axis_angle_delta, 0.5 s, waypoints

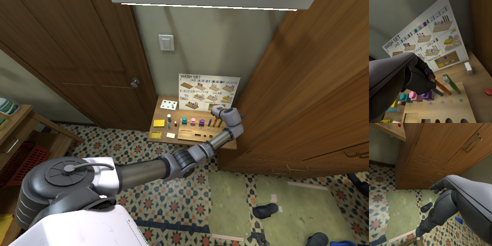R 270 -330 83, 0 0 -100, 100 0 0, 96, tips 15 -12 123, 26 105 124, 5 106 125, -16 106 122, -40 102 103. L 674 205 180, 8 4 -100, -55 -83 -8, 2, tips 15 -39 124, 22 -61 126, 5 -52 125, -12 -43 56, -28 -41 51. Base. Head 45 60. Camera 207 47 856, 35 36 -87, 71 -70 0

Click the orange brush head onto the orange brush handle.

right position: 0.0 0.0 0.0; rotation: -0.74 0.67 0.04 0.3; thumb: 0.0 0.0 0.0; index: 0.0 0.0 0.0; ring: 0.0 0.0 0.0
left position: -0.1 -0.1 -1.5; rotation: 0.87 -0.48 -0.14 0.3; gripper: 0.0; thumb: 0.6 -2.7 -1.2; index: -0.2 2.4 -1.0; middle: 0.0 0.5 -0.3; ring: 0.0 0.0 0.0; little: 0.0 0.1 0.0
base: 0.0 0.0 0.0
head: -0.2 0.0
